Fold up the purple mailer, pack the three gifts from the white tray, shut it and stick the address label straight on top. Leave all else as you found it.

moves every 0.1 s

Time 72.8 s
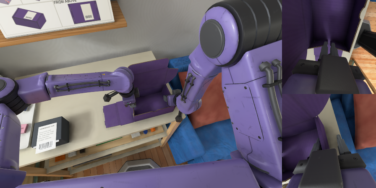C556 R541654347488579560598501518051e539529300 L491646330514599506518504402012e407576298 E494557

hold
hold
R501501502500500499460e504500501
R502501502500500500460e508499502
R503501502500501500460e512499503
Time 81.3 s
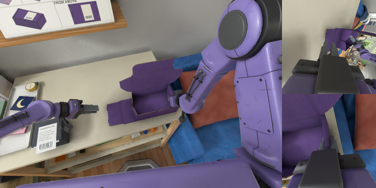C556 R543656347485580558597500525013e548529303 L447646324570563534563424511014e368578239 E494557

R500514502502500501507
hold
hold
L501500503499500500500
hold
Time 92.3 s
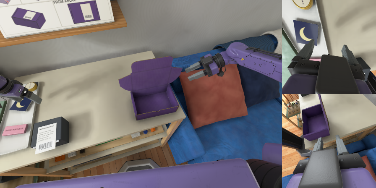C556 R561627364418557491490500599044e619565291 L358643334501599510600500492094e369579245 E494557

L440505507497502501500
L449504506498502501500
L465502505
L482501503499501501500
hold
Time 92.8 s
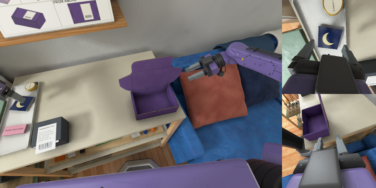C556 R561627364418557491490500599044e619565291 L337645336502600507599499489094e372582256 E494557

hold
hold
hold
hold
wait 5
L500499498
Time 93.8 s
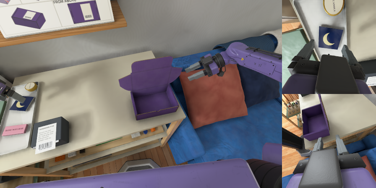C556 R561627364418557491490500599044e619565291 L337645336501600507599500489094e372582257 E494557

L500498497
hold
hold
hold
L501502500
L501509499500499500500
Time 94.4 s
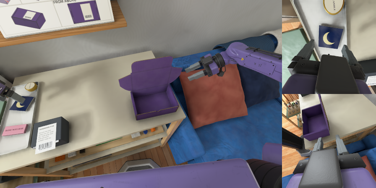C556 R561627364418557491490500599044e619565291 L337645336501600507599500489094e372582256 E494557

L501518498500497500500
L501524498500496500500
L501525498e502509501
L501521499e502509502
L501517499e502508501
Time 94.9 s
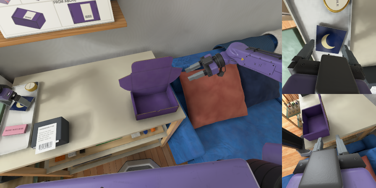C556 R561627364418557491490500599044e619565291 L337655335501600507600500492094e373585256 E494557

L500513500
L500510500
hold
hold
hold
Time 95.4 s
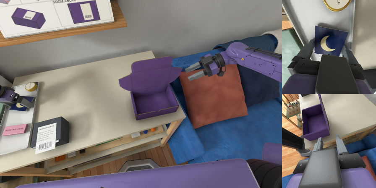C556 R561627364418557491490500599044e619565291 L337658335501600507600500492094e373586257 E494557

L500501500500499500496
hold
L500501500500500500496
hold
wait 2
L500487500
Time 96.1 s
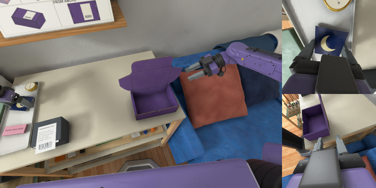C556 R561627364418557491490500599044e619565291 L337658335500600507600500493090e373586257 E494557

L502474500
L515466499501499500500
L531469496500498500500
L548479494500498500500
L557487493500497499500
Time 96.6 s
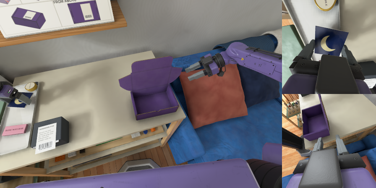C556 R561627364418557491490500599044e619565292 L347647334500600507600501495090e370581250 E494557

L562493493500497499500
L563494493500497499500e497496487
L564495493499497499500e499501492
L564495493
L564495493500498499500
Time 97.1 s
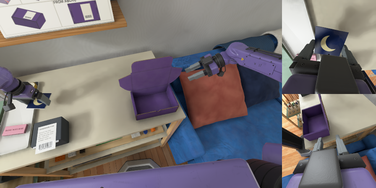C556 R561627364418557491490500599044e619565291 L375644331500600507600500499090e369579244 E494557

L563494494500497499500
L564494493500497499500
L564494493500497500500
L563494493500497500500
L563494494500497500500e507509523
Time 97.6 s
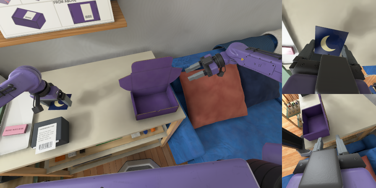C556 R561627364418557491490500599044e619565291 L404641328499600507600501504090e369580248 E494557

L563494494500497499500e508510525
L563495493e511511529
L563494493500497499500e513509532
L563494493e516509535
L562494493500497500500
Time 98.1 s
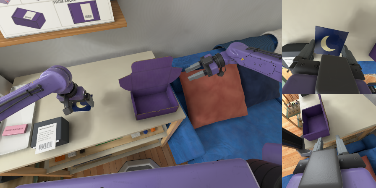C556 R561627364418557491490500599044e619565291 L431639325499600507600500508090e374584261 E494557

L562494494500497500500
L562494494500497500500e527503542
L563494495500497499500e533504543
L563495497500497499500e538503543
L563496501e542501542
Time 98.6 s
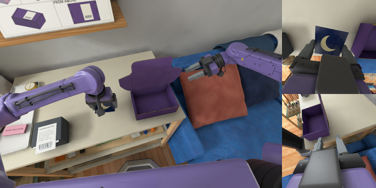C556 R561627364418557491490500599044e619565291 L459637323499600507599500513090e388586281 E494557

L562498505500497500500e547500540
L562499509e552500537
L562500512500497499500e554500532
L562500515501497499500e555500527
L561500516501497499500e556500522
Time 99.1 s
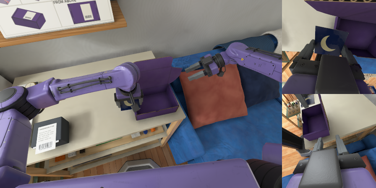C556 R561628364418557491490500599044e619565291 L491636327498600506598501518090e412586298 E494557

L561501516501497499500e559499518
L561500516e560499513
L560500515501497499500e560498508
L553502513e555501503
L543507511501498499500e545503499
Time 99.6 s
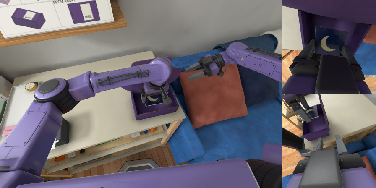C556 R561627364418557491490500599044e619565291 L519637333498600507598501522090e440585304 E494557

L527519509e530512496
L513531507e517517495
L503540505e507522494
L499542504e504522494
L499536502
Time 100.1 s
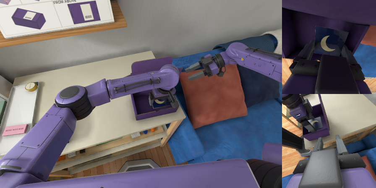C556 R561628364418557491490500599044e619565291 L526650336498600507597500523090e449592302 E494557

L499526501
L499516501
L499510501
L499506500
hold
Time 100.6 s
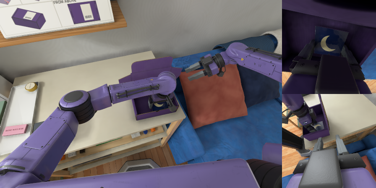C556 R561628364418557491490500599044e619565291 L526659337499600507597500523090e450595301 E494557

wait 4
L499500501
hold
hold
hold
L500501500500500500510
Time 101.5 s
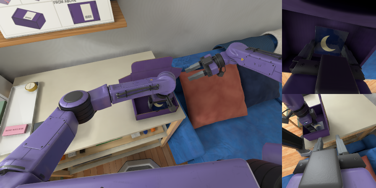C556 R561628364418557491490500599044e619565291 L526659337499600507597500523090e449595301 E494557

hold
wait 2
L500498500
L500486500e498496502
L500471500e497489504
L499454500e496480507
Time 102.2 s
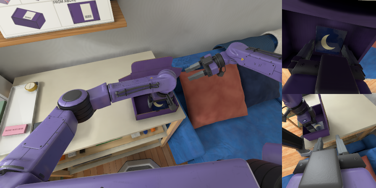C556 R561627364418557491490500599044e619565291 L526656337498600507597500523094e449594301 E494557

L498446499e495473508
L489453497e485476507
L477466494e475481506
L459482490501499501500e455491502
L445492487502499501500e443497498
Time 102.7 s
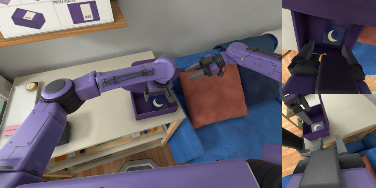C556 R561628364418557491490500599044e618565291 L518636335498600508597500523094e439585304 E494557

L436498485502500501500e437500493
L434500484502500501500e435500487
L435500484502500501500e437498482
L435500484502500501500e438499476
L434500484e440501470
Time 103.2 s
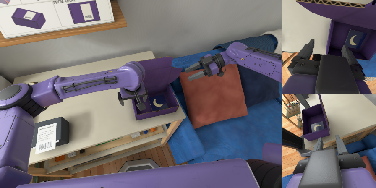C556 R561627364418557491490500599044e619565291 L489635328498599513597499523094e410584297 E494557

L434500485501500501500e443501465
L433501489502500502500e446501460
L433503493502500502500e450500456
L433504499502499502500e456499454
L433505503502499501500e460498451
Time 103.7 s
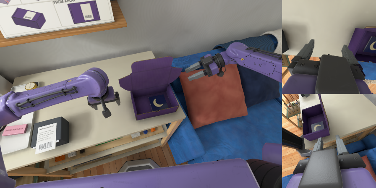C556 R561627364418557491490500599044e619565291 L459635324497599516597499523094e385585279 E494557

L433506507502500501500e466496451
L434506508502500501500e471495452
L434506509502500501500e476492454
L435506509503500501500e481490457
L435506509503500501500e485489460
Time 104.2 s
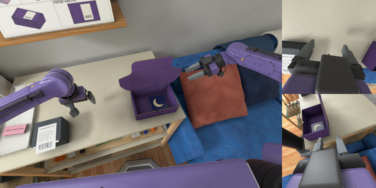C556 R561627364418557491490500599044e619565291 L432637327496598519597499523094e372582256 E494557

L434505509503500502500e488490463
L434505509503500501500e491491466
L434505509503500501500
L435505509
L435506509502500501500
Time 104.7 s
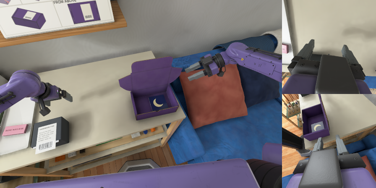C556 R561627364418557491490500599044e619565291 L398640332495597524597500523094e368577242 E494557

L435505509503500501500
L435505509503500501500
L435505509503500501500
L435505510503499501500
L436506513503499501500
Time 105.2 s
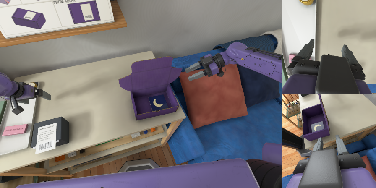C556 R561627364418557491490500599044e619565292 L368643336494596528597499523094e368576238 E494557

L439506519503500501500
L446507530503500501500e506515529
L453507541503500501500
L464509552502500501500
L472509558502500502500
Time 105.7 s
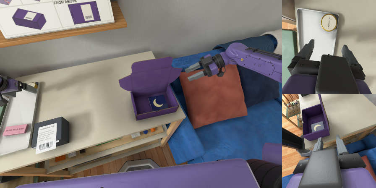C556 R561628364418557491490500599044e619565292 L343647350494595532597499523094e371583253 E494557

L481507554502500502500
L487505544
L494503526
L499501512
R500499499
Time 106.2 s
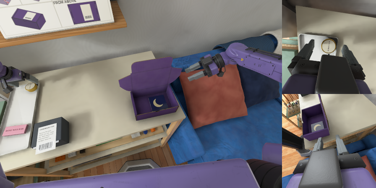C556 R561628363418557491490500599044e619565291 L337649366493594533597500523094e384586277 E494557

hold
L501500501
L501501501500500500474
L501503501
L500507501
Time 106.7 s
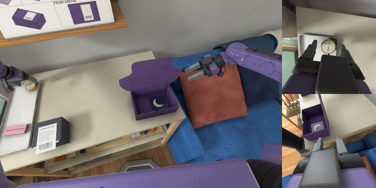C556 R561628363418557491490500599044e619565291 L337649367492594533597500523068e385586278 E494557

L500511501
L500514501
L500513501
L500511501
hold
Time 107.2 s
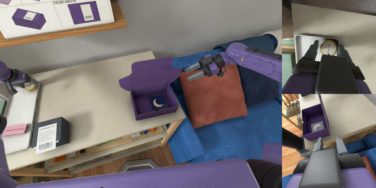C556 R561628363418557491490500599044e619565291 L337655367492594533597500523068e389587282 E494557

hold
hold
hold
L500500500500500500496
hold
L500500500500500500496
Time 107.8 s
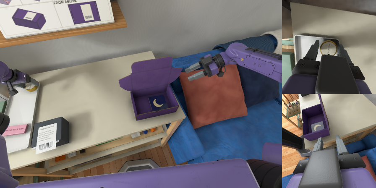C556 R561628364418557491490500599044e619565291 L337655368492594533597500523064e390588282 E494557

hold
L500500500500500500496
hold
L500500500500500500496
hold
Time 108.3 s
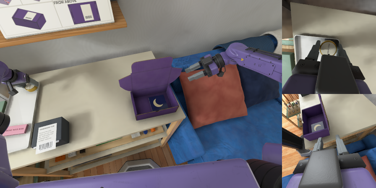C556 R561628364418557491490500599044e619565292 L337655368492594533597500523057e390588283 E494557

hold
hold
L500493500
L500486499
L502479493
L505478484e467497460
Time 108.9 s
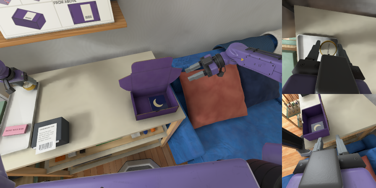C556 R561628363418557491490500599044e619565291 L337651367492594533597500523057e386586278 E494557

L511482469
L516486458
L524489450
L533490449
L544491456
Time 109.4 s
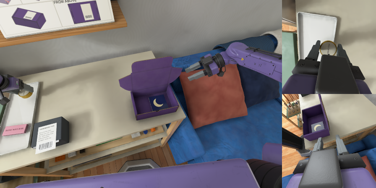C556 R561627364418557491489500599044e619565292 L348644347491594534597501523057e370581250 E494557

L553491466
L560493477
L563494485
L564494489
L564494489
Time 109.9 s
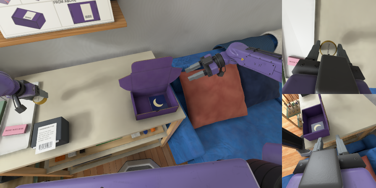C556 R561627364418557491490500599044e619565291 L372641338492594533597500523057e368575238 E494557

L564494490
L564494490
L564494490e502506511
L565494490e503510517
L564494490
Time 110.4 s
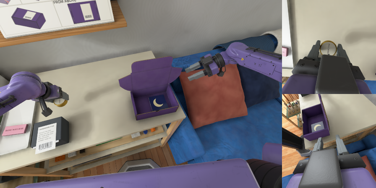C556 R561627364418557491490500599044e619565291 L405638333492594533597500523057e368577241 E494557

L564494490
L563494490
L563494490e511512536
L564494490e515516540
L564494490
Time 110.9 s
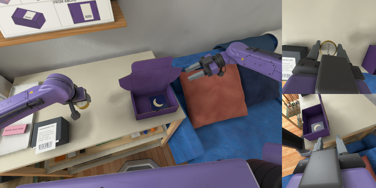C556 R561627364418557491490500599044e619565291 L434635329492594533597500523057e372583256 E494557

L564494490
L563494490
L564495493e535507551
L564496496e541506551
L564497501e546504549
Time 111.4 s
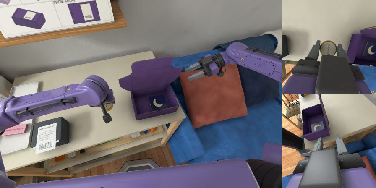C556 R561627364418557491490500599044e619565291 L464633326492594533597500523057e386586279 E494557

L564498506e551500546
L563499511e555499541
L563500514e557500535
L562500516e559501529
L562500517e560502523
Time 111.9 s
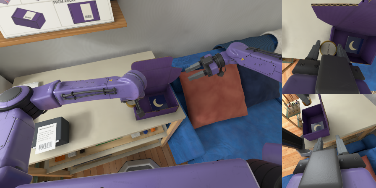C556 R561627364418557491490500599044e619565291 L490633331491594533597501523057e412586298 E494557

L562500517e561500518
L562501517e560502512
L559501516e558502507
L554502515e554503502
L541509513
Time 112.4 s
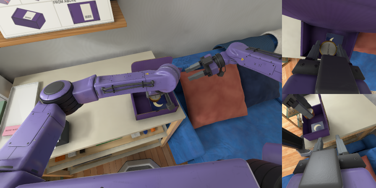C556 R561628363418557491490500599044e619565291 L520634339491594533597501523057e440587304 E494557

L527520509
L512533507e513517495
L503541505e505522494
L499538504e501521494
L498528502
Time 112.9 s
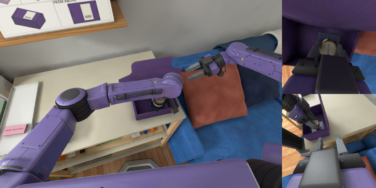C556 R561627363418557491490500599044e619565291 L525648341492594533597500523057e448593301 E494557

L499518501
L499512500
L499508500
hold
hold
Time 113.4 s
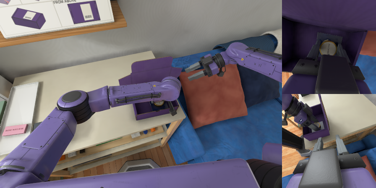C556 R561627364418557491490500599044e619565291 L525653341492594533597500523057e448596301 E494557

hold
L500500500500500500510
hold
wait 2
L500494499
L500481499e499492503
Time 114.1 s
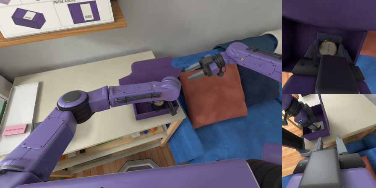C556 R561627364418557491490500599044e619565291 L525652341492594533597500523067e448595301 E494557

L499467500e498486505
L496458499500501500500e494483506
L487460496500503500500e484483506
L471472491499508501500e466490504
L456485486499512501500e449498500
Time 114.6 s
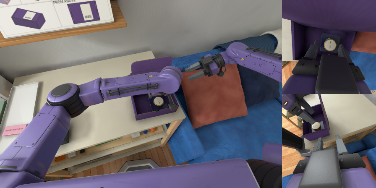C556 R561627364418557491490500599044e618565291 L520637340494594534598500519067e441589303 E494557

L444495482499515501500e437504494
L439498479498517501500e432506487
L438500478498518502500e431506480
L438500478498518502500e433506473
L438500478498517502500e434506466
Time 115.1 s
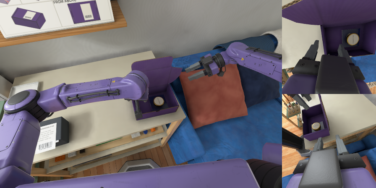C556 R561627364418557491490500599044e619565291 L497635332501594533600501495067e411591296 E494557

L437500479498517502500e435503459
L436500481498517502500e439500453
L436501483498517501500e443498446
L436501486498517501500e448493442
L435501489498516502500e453487439
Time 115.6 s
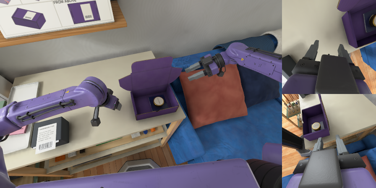C556 R561627364418557491490500599044e619565291 L465634323509595529594502466067e384591274 E494557

L435500491498516502500e460481438
L434500493498516502500e468476439
L434500494498516501500e475474440
L435500494498516501500
L435500494498515501500
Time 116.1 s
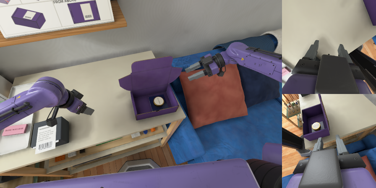C556 R561627364418557491490500599044e619565291 L435634319514596524582503443067e369580246 E494557

L435500495499515501500
L435500495499516501500
L435499494499516501500
L435499494499516501500
L434499494499516502500
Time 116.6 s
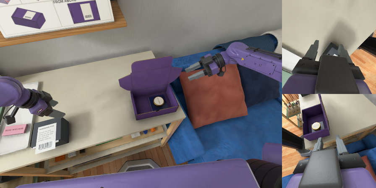C556 R561627364418557491490500599044e619565291 L405634316518597518566502424067e367570228 E494557

L435500494498516502500e502491488
L435500494498516501500e501493493
L435500494499516501500
L435501494499516501500
L435503493499516502500
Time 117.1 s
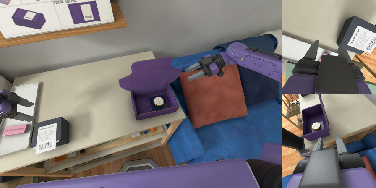C556 R561628364418557491490500599044e619565291 L375634313520597512544501410067e368568224 E494557

L437509490499515502500
L439517486499514502500
L446523484499512501500
L455524485499510501500
L468520488499507501500
